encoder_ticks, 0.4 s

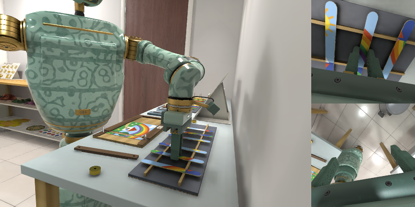R joints 124 52 -93 81 -130 138 158, 529 -355 324, 0 0 -100, 0 -100 0, 110. L joints 82 31 -82 80 107 -104 -61, 564 182 28, 0 0 -100, 62 -79 0, 17. Torso joints 273. Base. Camera 946 -106 240, -86 48 -16, 48 87 5
3462,2641,991,2974,567,3621,3848,110,2978,2401,1116,2958,3267,870,1355,17,273,0,0,2048

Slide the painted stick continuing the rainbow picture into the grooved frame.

3462,2642,991,2975,567,3621,3848,110,3003,2413,1116,2993,3295,846,1387,12,273,0,0,2048
